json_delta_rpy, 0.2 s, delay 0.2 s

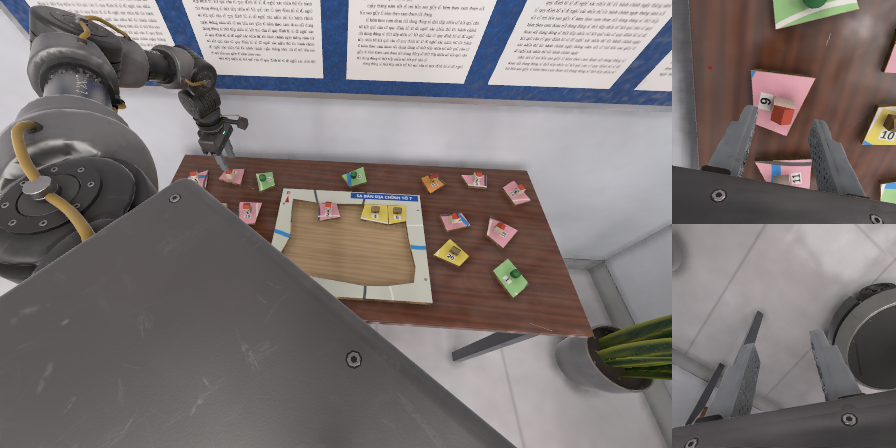R 400 -497 882, 1 0 -100, -100 6 0, 44. L 374 711 844, 0 0 -100, -85 -52 0, 44. Base. Head 40 57. Camera 103 45 1469, 41 35 -84, 64 -77 0

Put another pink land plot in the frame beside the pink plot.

{"left": {"position": {"x": -2.9, "y": 3.7, "z": -15.1}, "rotation": {"roll": 0.0, "pitch": 0.0, "yaw": -0.3}}}
